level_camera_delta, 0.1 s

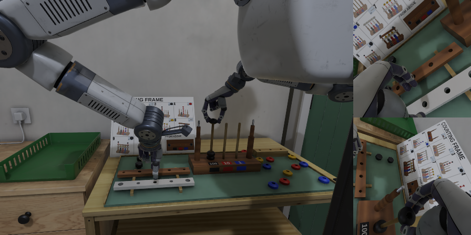R 151 193 733, 0 100 0, -89 0 46, 25, tips 15 26 124, 24 67 126, 7 65 125, -10 43 56, -22 42 51. L -65 334 578, 0 100 0, 12 0 -99, 46, tips 15 -16 124, 24 -77 125, 7 -77 125, -10 -40 66, -22 -39 60. Base. Camera 411, 0 25 97, 100 -2 0

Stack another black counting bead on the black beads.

R500528500500500500486t502514497i499491498m500495498r499500500l501499501 L500500500500500500501t500500500i500499500m500500500r500500500l500500500 B500500500
